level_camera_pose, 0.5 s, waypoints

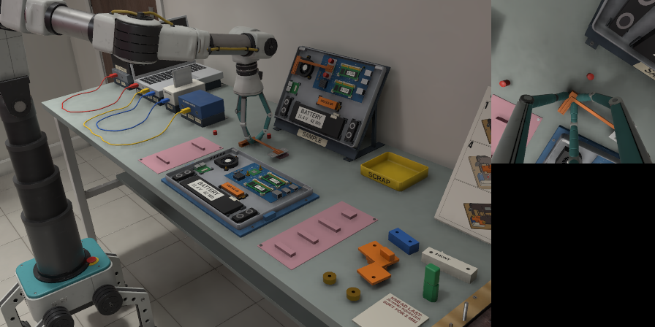R -35 666 1440, -1 100 -1, 60 0 -80, 12, tips 0 -16 199, 9 8 198, -7 7 197. Base. Camera 680, -4 46 89, 100 8 0
R491667610499600499560500420012t500500500i500500500m500500500 B500500500

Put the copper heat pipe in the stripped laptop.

R483656598494600504564507423000t500521493i491478492m504486497
